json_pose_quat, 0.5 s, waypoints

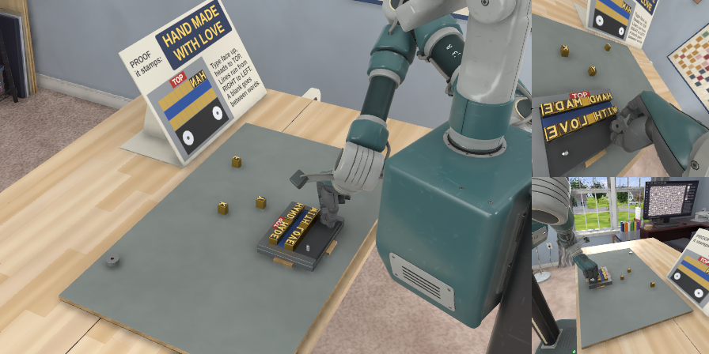R 376 -104 53, 2 -2 -100, 84 -53 3, 11, tips 14 28 125, 15 65 126, 6 43 74, -10 40 66, -22 39 59. Camera -283 707 885, 59 -57 -58, -70 -72 0
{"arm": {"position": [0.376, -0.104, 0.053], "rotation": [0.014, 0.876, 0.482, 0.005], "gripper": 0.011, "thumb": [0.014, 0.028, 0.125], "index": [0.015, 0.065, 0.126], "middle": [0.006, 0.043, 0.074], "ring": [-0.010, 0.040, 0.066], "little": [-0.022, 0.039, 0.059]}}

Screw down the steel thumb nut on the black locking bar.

{"arm": {"position": [0.377, -0.104, 0.052], "rotation": [0.017, 0.999, -0.033, -0.002], "gripper": 0.000, "thumb": [0.017, 0.043, 0.120], "index": [0.017, 0.050, 0.121], "middle": [0.006, 0.043, 0.069], "ring": [-0.010, 0.040, 0.061], "little": [-0.020, 0.040, 0.055]}}
